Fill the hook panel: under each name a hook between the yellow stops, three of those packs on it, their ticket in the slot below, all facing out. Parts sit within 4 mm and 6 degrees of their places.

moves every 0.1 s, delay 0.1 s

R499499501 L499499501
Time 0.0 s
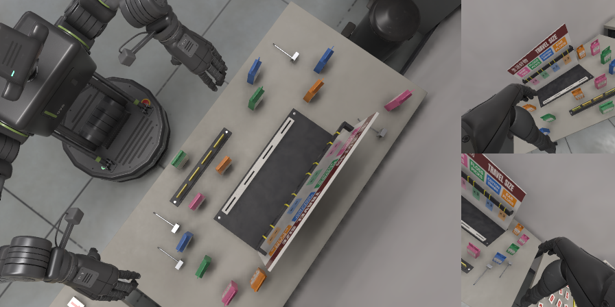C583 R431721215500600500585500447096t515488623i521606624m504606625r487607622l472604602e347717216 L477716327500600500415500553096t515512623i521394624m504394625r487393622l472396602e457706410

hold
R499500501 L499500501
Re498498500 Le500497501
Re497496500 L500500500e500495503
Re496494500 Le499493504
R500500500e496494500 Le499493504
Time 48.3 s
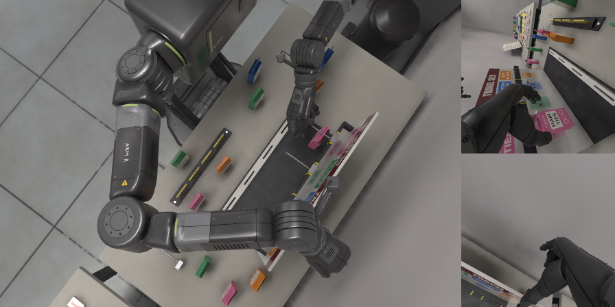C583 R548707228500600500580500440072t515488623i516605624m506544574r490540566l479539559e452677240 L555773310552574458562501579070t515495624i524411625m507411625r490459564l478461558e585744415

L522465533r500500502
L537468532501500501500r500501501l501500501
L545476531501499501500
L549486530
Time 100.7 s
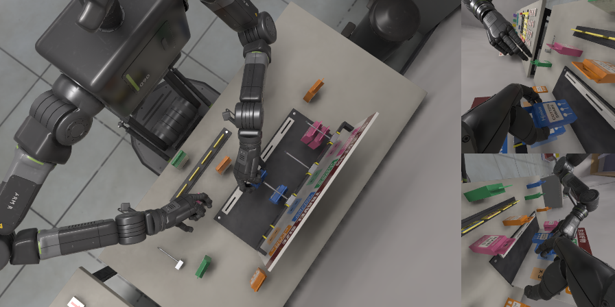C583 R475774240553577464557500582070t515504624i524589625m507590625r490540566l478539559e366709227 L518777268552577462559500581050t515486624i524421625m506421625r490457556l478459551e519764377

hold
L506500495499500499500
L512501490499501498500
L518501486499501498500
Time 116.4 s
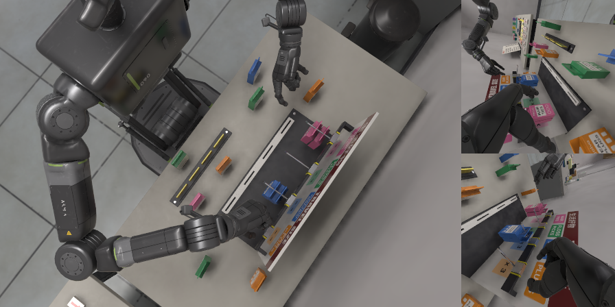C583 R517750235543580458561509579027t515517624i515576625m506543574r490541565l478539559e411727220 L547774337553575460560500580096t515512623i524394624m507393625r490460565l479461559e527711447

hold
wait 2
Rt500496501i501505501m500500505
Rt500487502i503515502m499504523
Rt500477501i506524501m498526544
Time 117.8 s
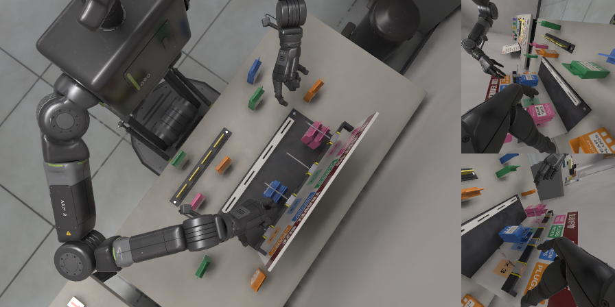C583 R517750235543580458561509579096t515488623i524602625m506607625r490540566l478539560e411727220 L547774337553575460560500580096t515512623i524394624m507393625r490460565l479461559e527711447

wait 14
R498498499t500502501i500501500m500499500
R489493493501499498500t500511502i500496500m500494500
R480490485501498497500t500516501i500490500m500488500
R474501472501498497500i500489500m500488500
R473516462501498498500t500503499i500496499m500489500
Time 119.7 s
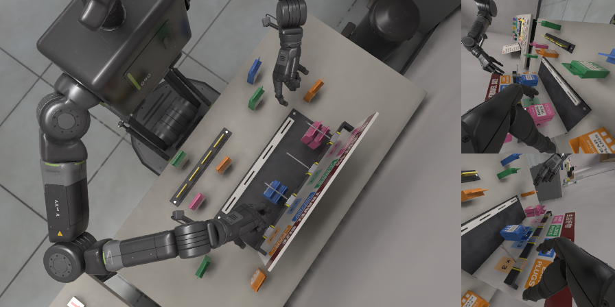C583 R512747232546579459560506580081t515501625i524595626m506598625r490540566l478539560e405725219 L548774337553575460560500580096t515512623i524394624m507393625r490460565l479461559e527711446

R473525455t500502500i500497500m500495500
R475526454500499499500i500498500m500496500
R478527454500499498500
R481529454
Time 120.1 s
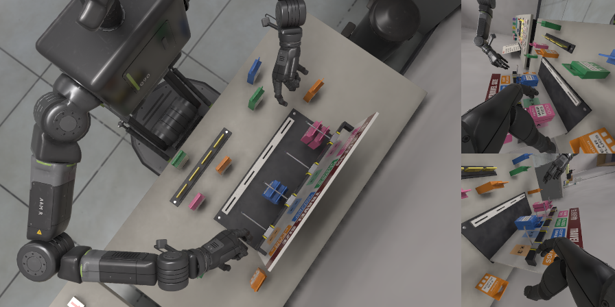C583 R501757214548578461559504581071t515504624i524590626m506590625r490540566l478539560e392723220 L547774337553575460560500580096t515512623i524394624m507393625r490460565l479461559e527711447

R490532455501499499500
R502534457501499499500
R519535466500499498500
R532534473500499498500
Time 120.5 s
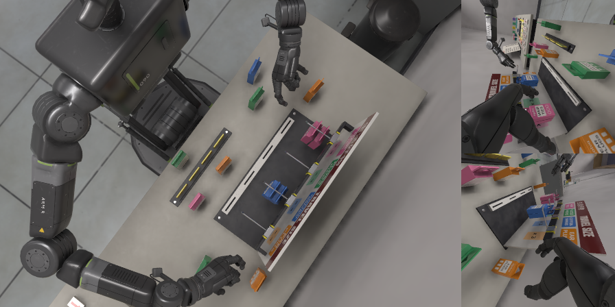C583 R499770196551578463558502582070t515504624i524590626m506589625r490540566l478539560e391727222 L547774337553575460560500580096t515512623i524394624m507393625r490460565l479461559e527711447

R542530483500499499500
R545524490500499499500
R537516496
R523509499
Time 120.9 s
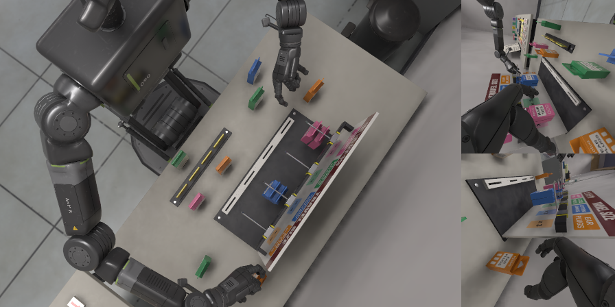C583 R515782189553577465556499583070t515504624i524590626m506589625r490540566l478539560e412736224 L547774337553575461560500580096t515512623i524394624m507393625r490460565l479461559e527711447

R511502500
hold
hold
R499499500
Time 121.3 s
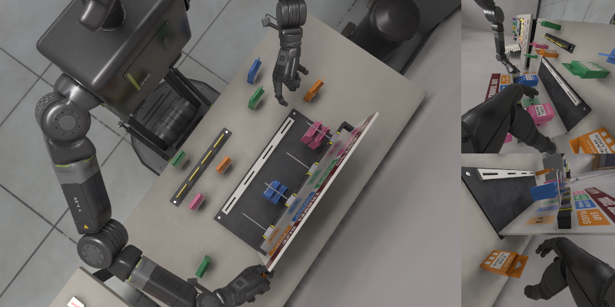C583 R520784189553577464556500583070t515504624i524590626m506589625r490540566l478539560e419737226 L547774337553575461560500580096t515512623i524394624m507393625r490460565l479461559e527711447

hold
hold
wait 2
R499513501500498499500e503502502
R498527500
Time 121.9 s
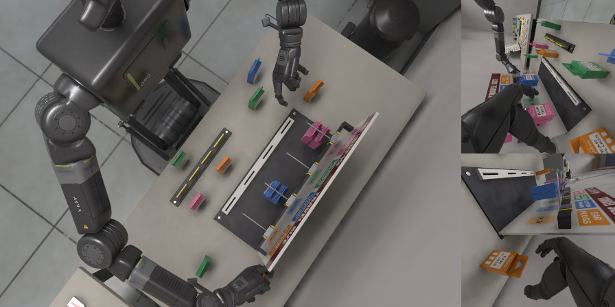C583 R520784189553577464556500583070t515504624i524590626m506589625r490540566l478539560e419737226 L547774337553575460560500580096t515512623i524394624m507393625r490460565l479461559e527711447

R498536500500498500500
R499534500t500502500i500498500m500497500
R499528501t500508500i500492500m500492500
R499519500t500503500i500499500m500497500
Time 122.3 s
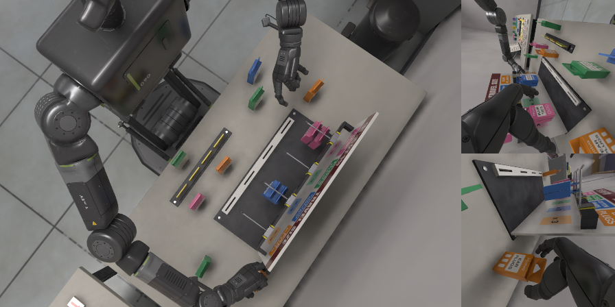C583 R520798189554577466554500584068t515505624i523588626m506588625r490540566l478539560e424740229 L547774337553575461560500580096t515512623i524394624m507393625r490460565l479461559e527711447

R499509500t500505500i500498500m500498500r500500499l500500499
Rt500501500i500498500m500498500r500500501l501500500
Rt500504500i500496500m500495500r500500501
Rt500504500i500496500m500495500r500500501
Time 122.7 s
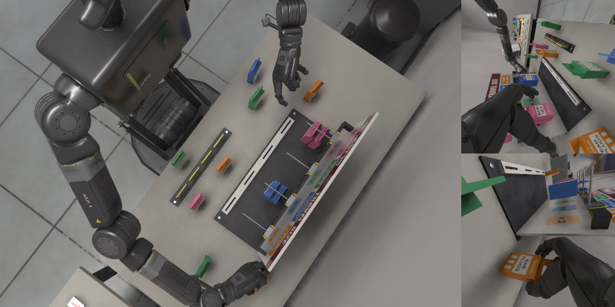C583 R520802189554577465554500584058t515510624i523584626m506583625r490540566l479539559e426742230 L547774337553575460560500580096t515512623i524394624m507393625r490460565l479461559e527711447

Rt500504500i500495500m500496500
Rt500502500i500499500m500499500r500500499
Rt501507499i500497499m500496499r500500498l500500498
Rt501513498i500495499m500494498r500500497l500500497
Rt501514498m500493498r500500497
Rt501515499i499493500m500491499r500500497l501500497
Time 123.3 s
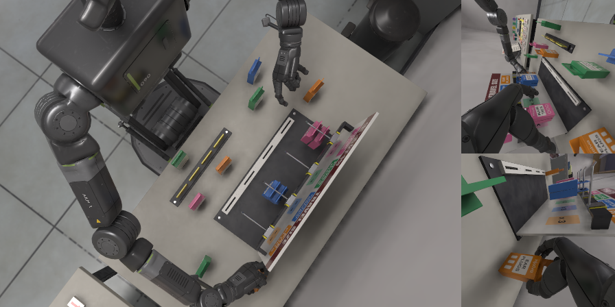C583 R520802189554577465554500584052t515513624i524581625m506580625r490540565l479539558e426742230 L547774337553575460560500580096t515512623i524394624m507393625r490460565l479461559e527711447

Ri499492500r500500497
Rr500500497l501501498
Rt500513498i500494499m500493498r500500497l500500498
Rt500512498i500495499l500500498
Rt500510499i500496500m500495499r500501497l500500498
Rt500509499l500501498
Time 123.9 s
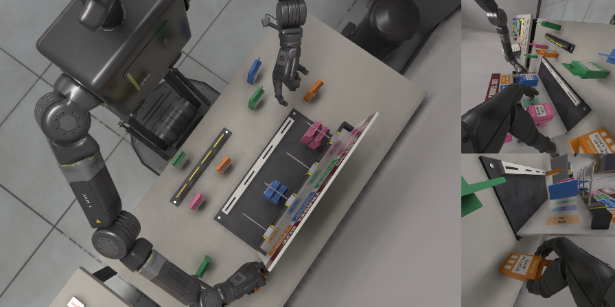C583 R519802189554577465554500584051t515514624i524580625m506579625r490540559l479539553e426742230 L547774337553575460560500580096t515512623i524394624m507393625r490460565l479461559e527711447

Rr500501498
Rl500501499
Rr499501499l500501499
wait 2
R499497500r500501499l500501500
R497487500t501514498i500494499m500493498
R492476501500501500500t501515498m500492498r500501499
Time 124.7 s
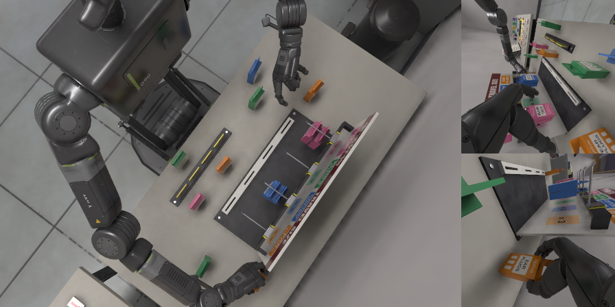C583 R519801189554577465554500584051t515514624i524580626m506580625r490542556l478542551e426742230 L547774337553575460560500580096t515512623i524394624m507393625r490460565l479461559e527711447

R479472509t501516498i499493499m500491498
R466475521500502500500e440494490
R464480536e437491493
R470483548
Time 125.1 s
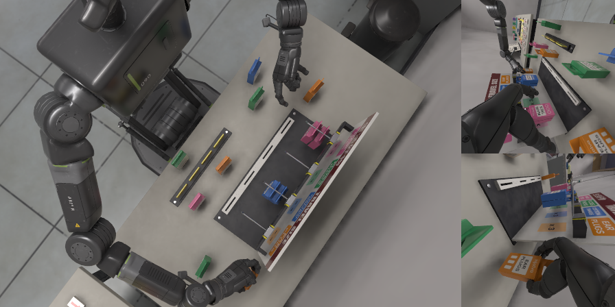C583 R510791194553577464556501583050t515514624i523580625m506579625r490543556l478542551e410740227 L548774337553575460560500580096t515512623i524394624m507393625r490460565l479461559e527711446

R476485554500500499500
R478486554
R478485554501501500500
R479485553
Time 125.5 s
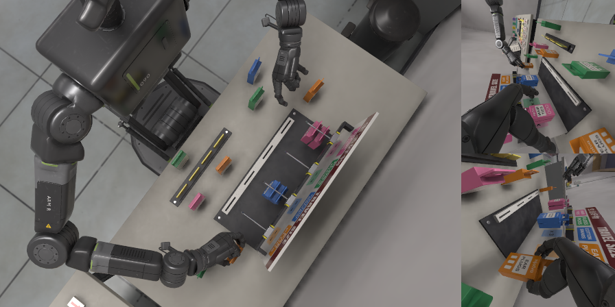C583 R500786215553576463557501582050t515514624i523580625m506579625r490543556l478542551e390735226 L547774337553575460560500580096t515512623i524394624m507393625r490460565l479461559e527711447

R485485554
R493484555500501500500
R505484554
R515485547
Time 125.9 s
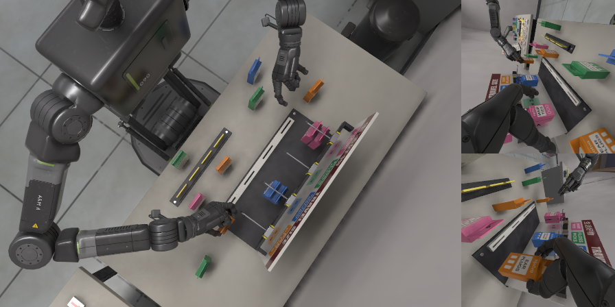C583 R494779238552576462558501581050t515514624i523580625m506579625r490543556l478542551e381730226 L547774337553575460560500580096t515512623i524394624m507393625r490460565l479461559e527711447

R520491526501501500500
R519497506
R512501496
hold
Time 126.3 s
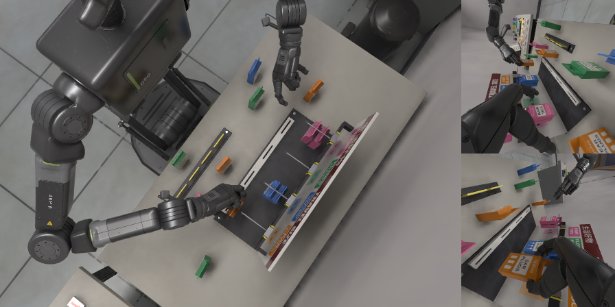C583 R502777247552577462559500581050t515514624i523580625m506579625r490543556l478542551e388737228 L547774337553575460560500580096t515512623i524394624m507393625r490460565l479461559e527711447

hold
hold
hold
R501500499
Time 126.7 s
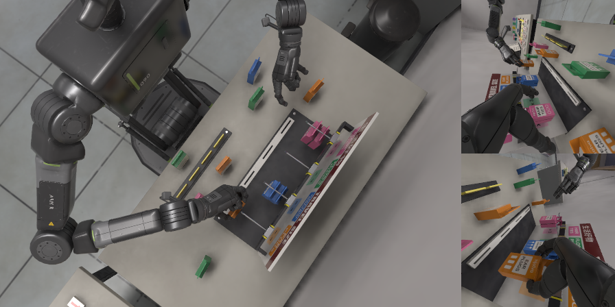C583 R502777246552577462559500581050t515514624i523580625m506579625r490543556l478542551e389738228 L547774337553575460560500580096t515512623i524394624m507393625r490460565l479461559e527711447

R506500494500499499500
R513500490500498499500
R518500486500498499500
R521501485
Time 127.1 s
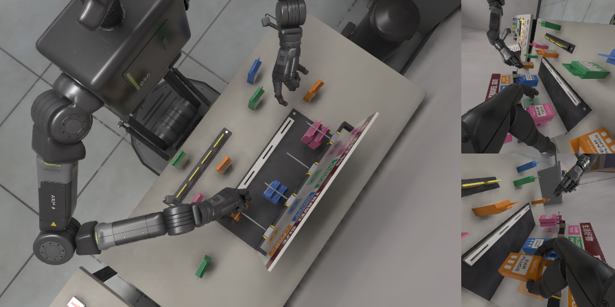C583 R506777244553576463558499582050t515514624i523580625m506579625r490543556l478542551e391738227 L547774337553575460560500580096t515512623i524394624m507393625r490460565l479461559e527711447

R523501483
R523500483
R520501485
R516503488
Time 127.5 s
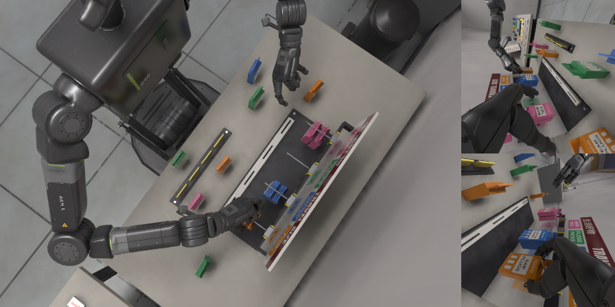C583 R515778237553576463557499582050t515514624i523580625m506579625r490543556l478542551e400739227 L547774337553575460560500580096t515512623i524394624m507393625r490460565l479461559e527711447

R509502493
hold
hold
hold
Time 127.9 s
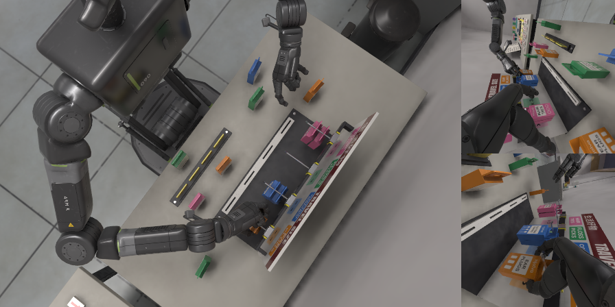C583 R518778235553576463557499582050t515514624i523580625m506579625r490543556l478542551e404740227 L547774337553575460560500580096t515512623i524394624m507393625r490460565l479461559e527711447

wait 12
Rt501514499i500494500m499492499
Rt500506500i500497500m500497500
Rt500499500i500501500m501500500
Rm500501500
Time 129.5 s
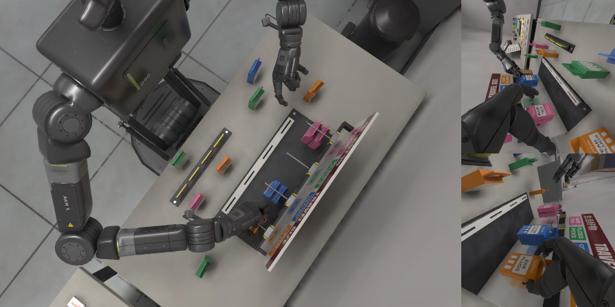C583 R518778235553576463557499582051t515514625i524580626m506579625r490543556l478542551e404740227 L547774337553575460560500580096t515512623i524394624m507393625r490460565l479461559e527711447

Rt500499500i500502500m500502500
Rt500499500i500502500
hold
Rt500496500i500504500m500504500r500499502l500499501
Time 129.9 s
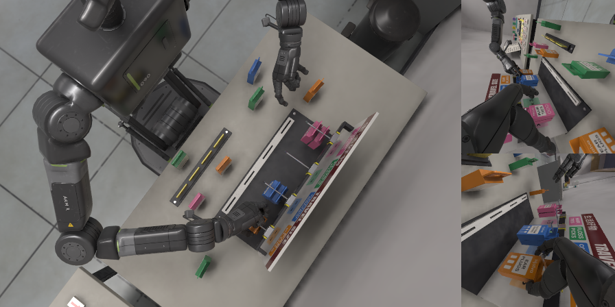C583 R518778235553576463557499582055t515511625i524582625m506582626r490543556l478542551e404740227 L547774337553575460560500580096t515512623i524394624m507393625r490460565l479461559e527711447

Rt500497500i500503500r500497503l501498505
Rr500498506l500499503
Ri500501500r500499504l501498505
R492496505t500496500i500504500m500504500l501499504
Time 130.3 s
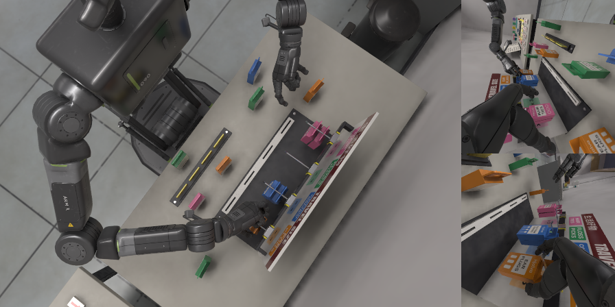C583 R518778235553576463557499582062t515508625i524585625m506585626r490540560l478540555e404740227 L547774337553575460560500580096t515512623i524394624m507393625r490460565l479461559e527711447

R480491513r500500502l501499504
R469487521r500500502l500500502
R463484525r500500502
R462479512499499499500r500500502l500500501
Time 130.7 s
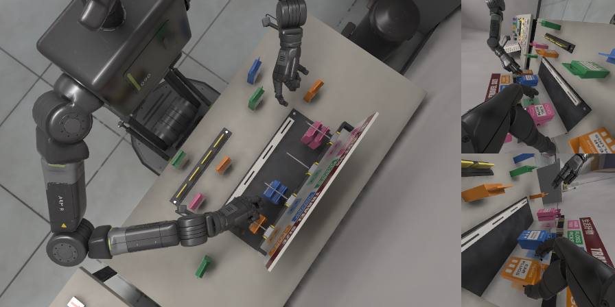C583 R511776240553576463557499582069t515505625i524589626m506589626r490540563l479539559e397738226 L548774337553575460560500580096t515512623i524394624m507393625r490460565l479461559e527711447

R463475491499498498500r500500502
R468483470498498497500r500500502
R472498458498498497500
R475512452499498498500
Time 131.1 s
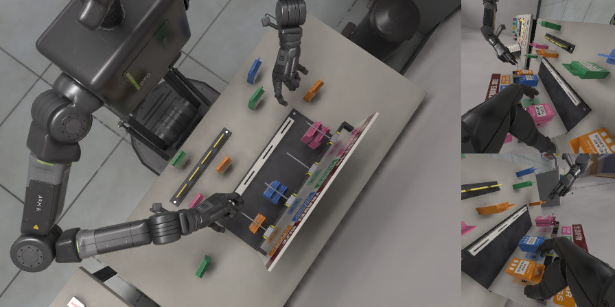C583 R497767238556574463555500583069t515505625i524589625m506589626r490540565l478539560e382726224 L547774337553575460560500580096t515512623i524394624m507393625r490460565l479461559e527711447

R477521451499498498500
R478525452498498498500
R477526455498498498500
R472523458498498497500
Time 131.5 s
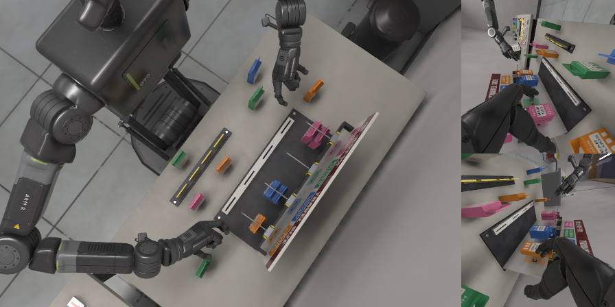C583 R487774219559571463553499585069t515504625i524589625m506589626r490540566l478539560e373720225 L547774337553575460560500580096t515512623i524394624m507393625r490460565l479461559e527711447

R467521463498498497500
R469515473498498497500
R476509483498498498500
R487503492
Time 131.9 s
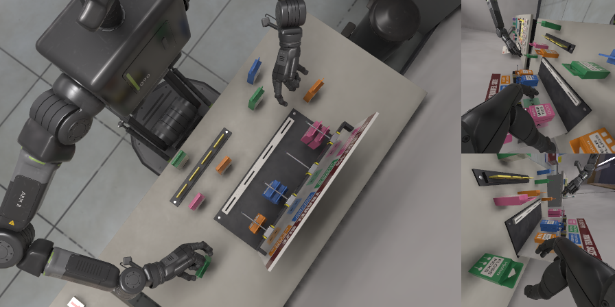C583 R475783204563568463551499586069t515504625i524589625m506589626r490540566l478539560e368721229 L547774337553575460560500580096t515512623i524394624m507393625r490460565l479461559e527711447

R496501497
hold
hold
hold
